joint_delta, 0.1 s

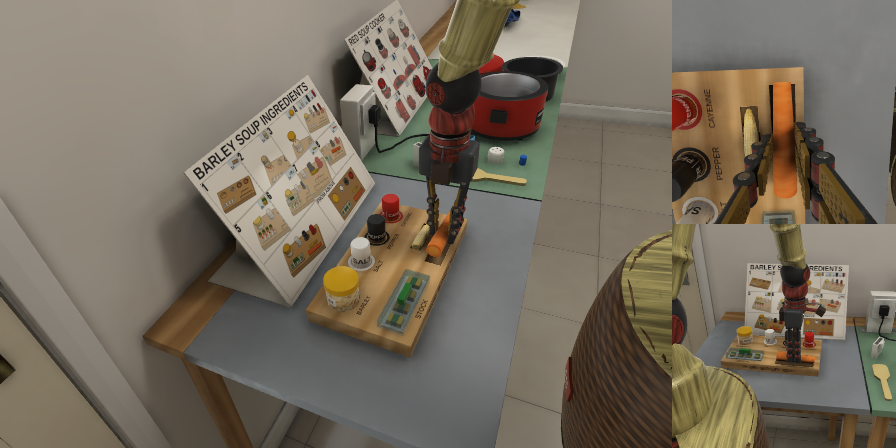R joints 31 26 17 118 0 19 -114, 421 -237 66, -1 0 -100, -99 13 1, 24. Torso joints 257. Camera 343 437 618, 32 -72 -62, -94 -34 -9

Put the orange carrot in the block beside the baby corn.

R500500500499500501501490
